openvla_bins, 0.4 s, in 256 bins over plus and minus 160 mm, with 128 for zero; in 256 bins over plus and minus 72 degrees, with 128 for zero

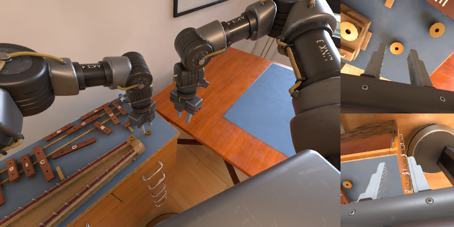R 55 14 602, 0 65 76, 74 51 -44, 33. L -104 58 632, 0 65 76, 51 -66 56, 36. Base. Camera 1522, 0 -65 -76

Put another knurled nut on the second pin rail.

128 128 128 128 128 128 77 133 139 138 128 129 129 84 128 128 128
